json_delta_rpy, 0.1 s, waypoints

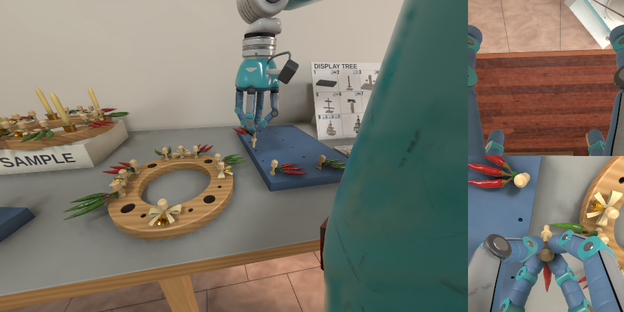R 298 -366 128, -1 0 -100, 97 26 -1, 8, tips 0 -12 122, 12 0 123, 0 10 123, -9 0 123. L 303 346 339, 0 0 -100, 0 -100 0, 126, tips 0 73 123, 73 0 123, 0 -73 123, -73 0 123. Base. Head -53 29. Camera 132 -73 235, 53 -70 -48, -80 -61 0

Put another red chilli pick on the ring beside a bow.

{"right": {"position": {"x": 21.3, "y": 82.3, "z": -1.6}, "rotation": {"roll": 0.2, "pitch": -0.2, "yaw": 48.6}, "grip": 0.00, "thumb": {"thumb_x": 0.0, "thumb_y": 10.3, "thumb_z": -6.0}, "index": {"index_x": -17.4, "index_y": 0.0, "index_z": -10.7}, "middle": {"middle_x": 0.0, "middle_y": -17.4, "middle_z": -10.8}, "ring": {"ring_x": 17.5, "ring_y": 0.0, "ring_z": -11.0}}, "left": {"position": {"x": 0.2, "y": 0.6, "z": -0.2}}, "head": {"pan": 0.4, "tilt": 0.0}}
